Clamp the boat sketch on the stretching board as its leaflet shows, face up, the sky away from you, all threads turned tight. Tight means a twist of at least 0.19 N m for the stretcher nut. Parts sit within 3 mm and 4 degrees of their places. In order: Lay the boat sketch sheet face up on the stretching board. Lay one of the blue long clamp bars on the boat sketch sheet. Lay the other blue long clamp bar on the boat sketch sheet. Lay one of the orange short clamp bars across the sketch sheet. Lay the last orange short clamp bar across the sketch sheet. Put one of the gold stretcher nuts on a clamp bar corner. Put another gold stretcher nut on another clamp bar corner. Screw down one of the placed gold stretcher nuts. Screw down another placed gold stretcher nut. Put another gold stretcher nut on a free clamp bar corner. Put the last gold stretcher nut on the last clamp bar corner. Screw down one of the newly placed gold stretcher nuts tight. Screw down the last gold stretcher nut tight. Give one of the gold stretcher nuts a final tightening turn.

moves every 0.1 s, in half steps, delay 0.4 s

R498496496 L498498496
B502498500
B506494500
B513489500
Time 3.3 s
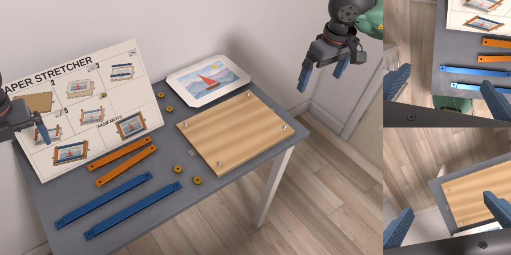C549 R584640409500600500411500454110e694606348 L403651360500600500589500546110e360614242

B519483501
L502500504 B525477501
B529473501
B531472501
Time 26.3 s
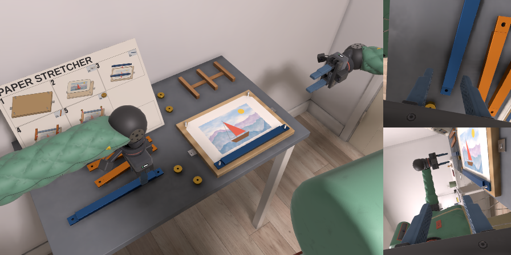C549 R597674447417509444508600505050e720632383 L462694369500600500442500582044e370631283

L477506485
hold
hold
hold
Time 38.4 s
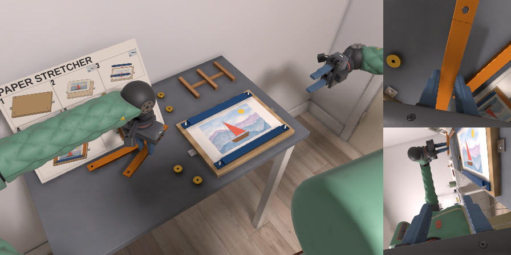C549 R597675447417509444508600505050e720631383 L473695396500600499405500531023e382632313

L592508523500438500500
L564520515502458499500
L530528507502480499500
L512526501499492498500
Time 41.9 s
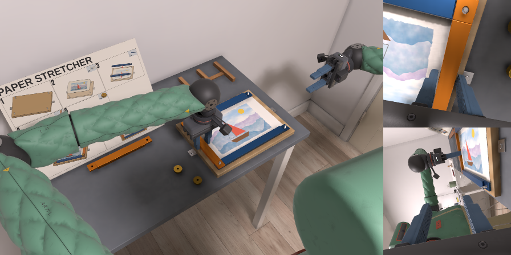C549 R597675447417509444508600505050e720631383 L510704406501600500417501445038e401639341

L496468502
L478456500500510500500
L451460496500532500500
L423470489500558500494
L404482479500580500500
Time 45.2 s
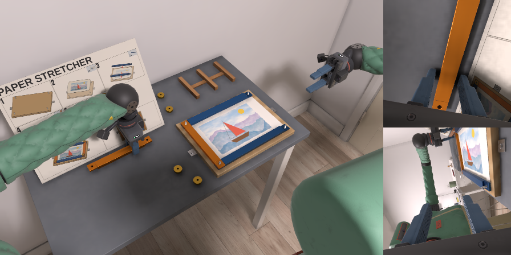C549 R597675447417509444508600505050e720631383 L454708405500600500444500583024e378637306

L503478501
L511458504
L533440517500492500500
L560432530500482500500
L588438541500468500500e547476589
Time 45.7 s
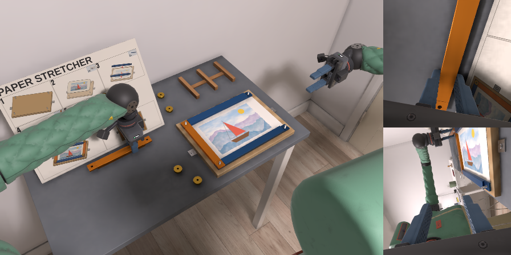C549 R597675447417509444508600505050e720631383 L455707405500600500444500583023e378637306

L605456544500454500500e556482599
L614472544500444500500e565492604
L614486541500438500500e570498599
L619494541502434499500
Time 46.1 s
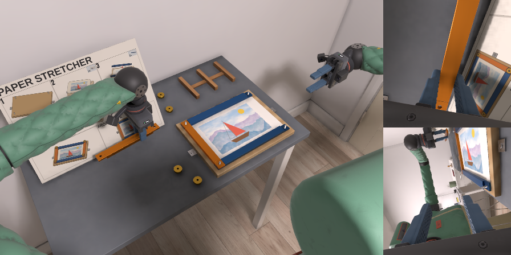C549 R597675447417509444508600505050e720631383 L467694412500600500433500574023e383631317

L618500539503434501500
L619500541500434500500
L615498543500438500500
L619496546500440500500
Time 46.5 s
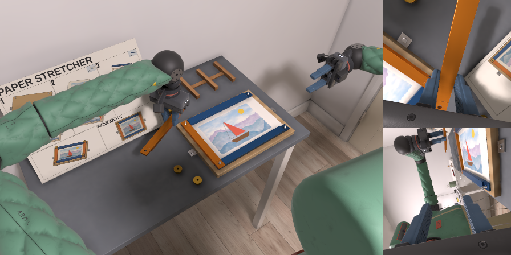C549 R597675447417509444508600505050e720631383 L491691421500600500408500538023e397629337

L613494547502444499500
L610490550502450499500
L610486555502454499500
L612488558500460500500
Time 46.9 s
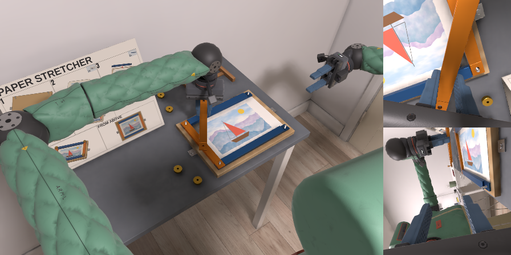C549 R597675447417509444508600505050e720631383 L518692431500600499400500491023e417631355

L606494561500464500500
L591512553503472501500
L578530544503480501500
L549538527502490499500
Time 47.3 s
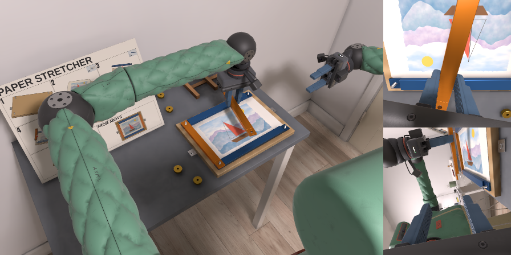C549 R597674447417509444508600505050e720631383 L539690441500600499408500461023e432631366

L522534513
L504520503
hold
hold
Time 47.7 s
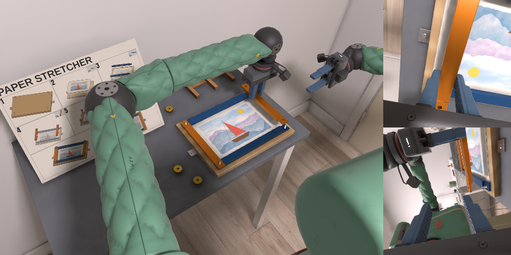C549 R597675447417509444508600505050e720631383 L559696453499600499417499444023e457634378

hold
hold
hold
L499502498
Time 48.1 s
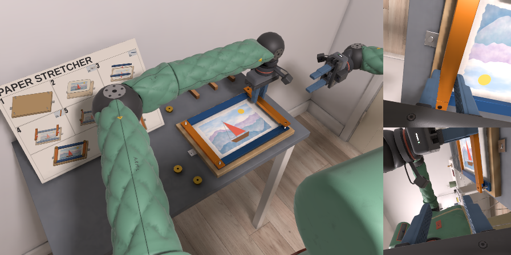C549 R597674447417509444508600505050e720631383 L559699453500600500417500444023e458635378

L500508500
L501506497
L502502495
L503504492
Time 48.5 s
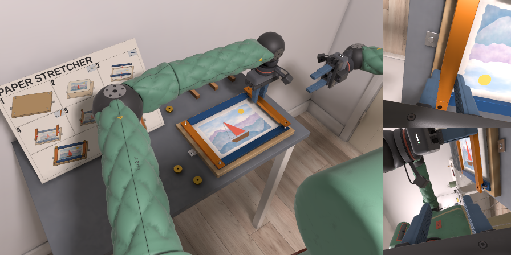C549 R597675447417509444508600505050e720631383 L560699453500600500417500444023e458636378

L504504491
hold
hold
hold
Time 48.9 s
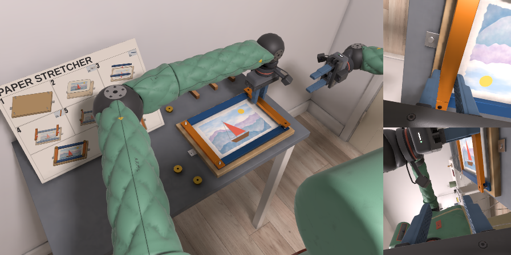C549 R597675447417509444508600505050e720631383 L560700453500600500417500444023e458636378

hold
hold
L500498500
L503500501
L503504501
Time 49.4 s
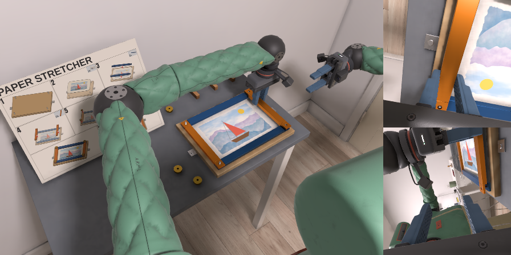C549 R597674447417509444508600505050e720631383 L560701453500600500417500444023e458636378

L502506499
L500508500
L500508500
hold
hold
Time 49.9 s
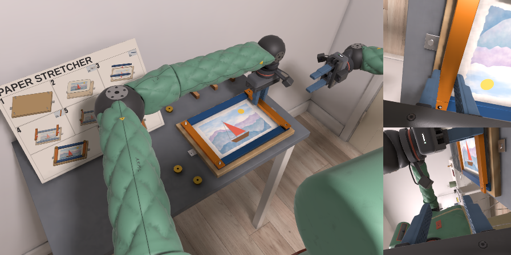C549 R597674447417509444508600505050e720631383 L560702453499600499417499444023e459637378

hold
L502500499503500501515
hold
hold
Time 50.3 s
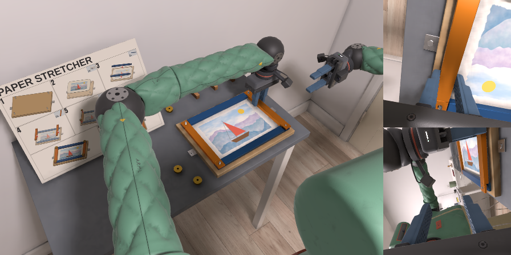C549 R597675447417509444508600505050e720631383 L560703453500600498417499444023e459638378

L499500498
L496488496
L491468491502500499500
R483498497504498500500 L478454478
R459504498515494499500 L457450454
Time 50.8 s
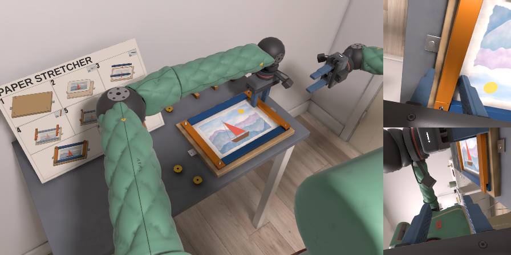C549 R597675447417509444508600505050e720631383 L561704453500600499417499445038e459638378

R425510497531484500490 L438456430500502500506
R395518492548470498500 L428466409500506500500
R383526489560456499500e394464614 L426480396500508500500
R392532489564444504500e380462614 L431498389498510501500
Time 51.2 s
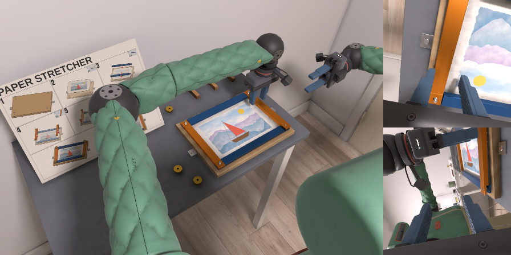C549 R593675447419512443508599510050e718630386 L556696448500600500417500444038e451634376

R394532497568440506500e372462606 L434508386498510501500
R387532507569440508500e362464600 L431510385498510501500
R380524515567440509500e359464589 L427502389
R374520516569436513500e351464581 L420496390497504499500e413498429
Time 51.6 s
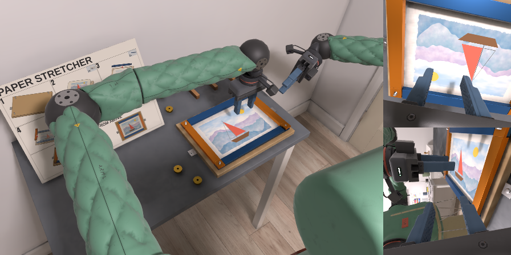C549 R570681446438537431497587550040e699623407 L541692428500600501414500449044e431631365

R375516518567434513500 L419496393
R373508519563432513500 L419494393
R372504517560428513500e344470551 L428504393
R372500517557424512500e348472540 L441514400
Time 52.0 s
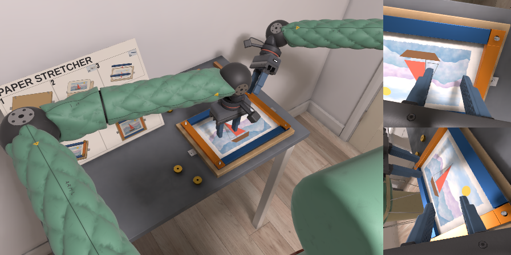C549 R545688449466569436461552576040e671615425 L525693405500600501411500454044e411631351

R369502516552428510500e348480531 L458522416
R372508513541440506500e348488522 L478526442
R378520507533452504500e358498515 L492518466
R392534503524468504500e371514511 L497506486
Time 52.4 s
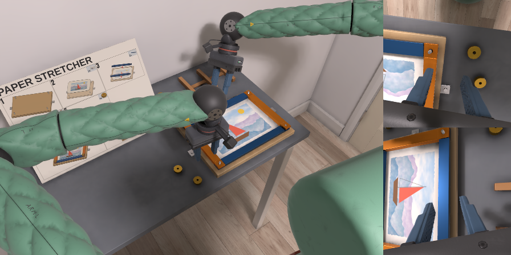C549 R517690453488591460419514557040e640607436 L509694383500600500411501454044e394631333

R415544500514482502500e398526506
R449542496507494501500
R476530496
hold
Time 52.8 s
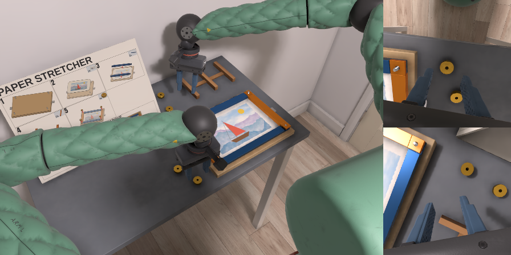C549 R491694456496598480403501525040e612605439 L506698375500600500411500454044e390633328

R501500497501500502500
hold
hold
hold
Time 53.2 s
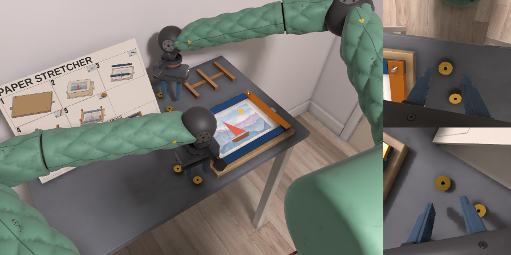C549 R483701455496598483403500522040e604608439 L506698375500600500411500454044e390633328

R502498499
R503498501 L502498499
R503498501
hold
hold
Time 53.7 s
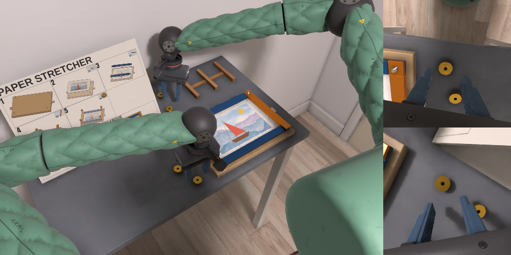C549 R483701455496598483402500522040e604608440 L506698375500600500411500454044e390633328

hold
R499480498 L503514496503502501500
R497470495 L504528498
R495486480 L504532498
R494514465501500497500 L501530497
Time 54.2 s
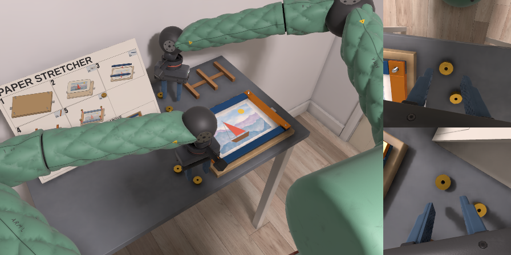C549 R483701456496598483402500522040e605608440 L506698375500600500411500454044e391633328

R492530462 L501526497
R492532466500500500500 L502520499500500500460
R496532478e477522503 L502512499500500500460
R498528487 L501504497500500500460
